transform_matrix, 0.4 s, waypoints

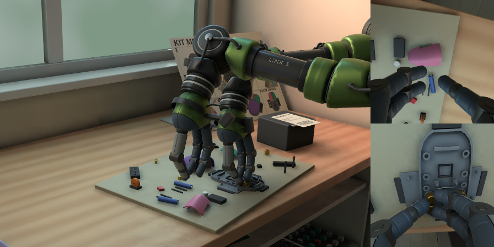R 382 170 36, -18 -10 -98, 6 -99 9, 3, tips 0 -12 145, 12 11 148, -12 7 146. L 403 330 92, 0 0 -100, -3 100 0, 14, tips 0 16 146, 12 -15 147, -12 -15 147. Base. Camera -137 1069 457, 58 -77 -29, -79 -61 3
right matrix: 0.983 0.060 -0.176 0.382 0.042 -0.994 -0.103 0.170 -0.181 0.094 -0.979 0.036; gripper: 0.003; thumb: 0.000 -0.012 0.145; index: 0.012 0.011 0.148; middle: -0.012 0.007 0.146
left matrix: -0.999 -0.033 -0.001 0.403 -0.033 0.999 0.000 0.330 0.001 0.000 -1.000 0.092; gripper: 0.014; thumb: 0.000 0.016 0.146; index: 0.012 -0.015 0.147; middle: -0.012 -0.015 0.147
base: 0.000 0.000 0.000

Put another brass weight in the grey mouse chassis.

right matrix: 0.983 0.060 -0.176 0.382 0.042 -0.994 -0.103 0.171 -0.181 0.094 -0.979 0.036; gripper: 0.010; thumb: 0.000 -0.015 0.146; index: 0.012 0.014 0.148; middle: -0.012 0.011 0.146
left matrix: -0.999 -0.037 0.000 0.403 -0.037 0.999 0.001 0.330 0.000 0.001 -1.000 0.092
